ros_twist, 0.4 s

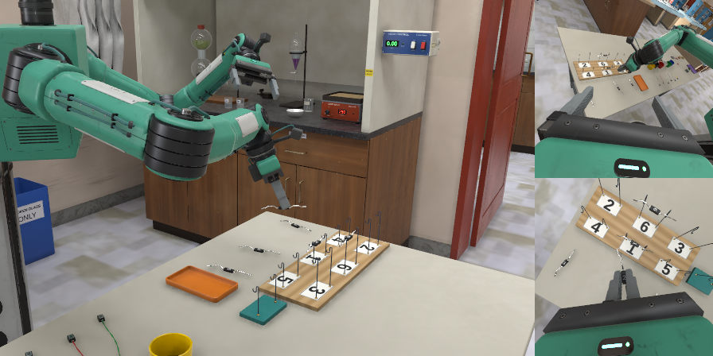R 592 -267 138, 38 -14 -91, -15 -98 9, 9. L 600 54 361, -4 -87 -50, -96 -11 26, 110. Camera 253 -1374 560, 25 92 -30, 97 -25 1

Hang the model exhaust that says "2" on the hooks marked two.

right_twist: {linear: {x: 0.152, y: -0.015, z: -0.001}, angular: {x: -0.07, y: 0.00, z: 0.70}}
right_gripper: {position: 0.006}
left_twist: {linear: {x: 0.000, y: 0.000, z: 0.000}, angular: {x: 0.00, y: 0.00, z: 0.00}}
left_gripper: {position: 0.110}
